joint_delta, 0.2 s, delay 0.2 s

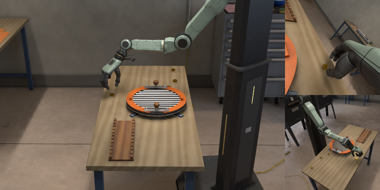R joints -48 30 59 26 -62 -47, 450 552 73, 0 0 -100, 3 100 0, 44, tips 19 25 149, 31 88 150, 9 87 149, -13 49 80. Torso joints 803. Base. Camera -1507 1653 1140, 74 -50 -45, -56 -83 0

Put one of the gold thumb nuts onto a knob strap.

R498498496499509499501t500500500i500500499r500500500 B500500500
